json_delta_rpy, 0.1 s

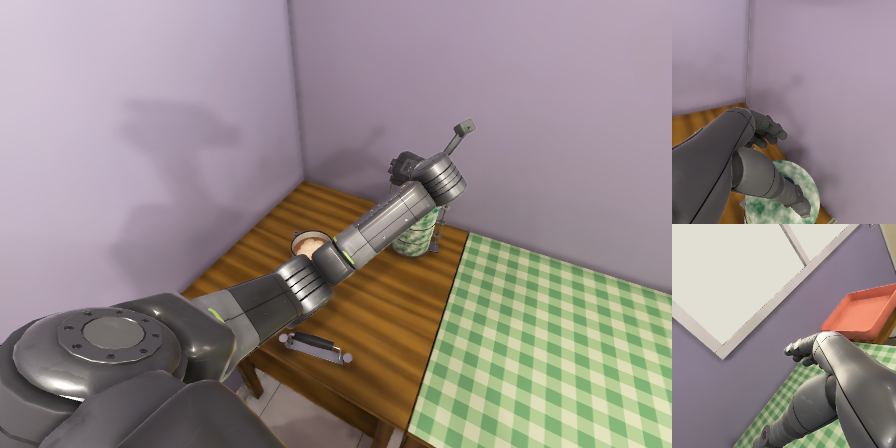R 322 -427 1223, 77 59 -26, 61 -79 5, 96, tips 15 -12 123, 21 106 124, 4 106 125, -13 107 122, -28 104 102. L 676 276 1035, 75 -5 -66, -12 -99 -7, 77, tips 15 -1 125, 21 -92 127, 4 -94 125, -12 -96 122, -28 -98 106. Base. Head 38 42. Camera 63 50 1439, 58 46 -67, 62 -78 -1

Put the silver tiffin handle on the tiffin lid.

{"left": {"position": {"x": -19.2, "y": -0.8, "z": -6.3}, "rotation": {"roll": 2.7, "pitch": 0.2, "yaw": -1.6}, "grip": 0.71, "index": {"index_x": -0.1, "index_y": 6.0, "index_z": 0.0}, "middle": {"middle_x": 0.0, "middle_y": 3.9, "middle_z": 0.0}, "ring": {"ring_x": 0.0, "ring_y": 3.3, "ring_z": 0.2}, "little": {"little_x": -0.1, "little_y": 4.5, "little_z": 2.3}}}
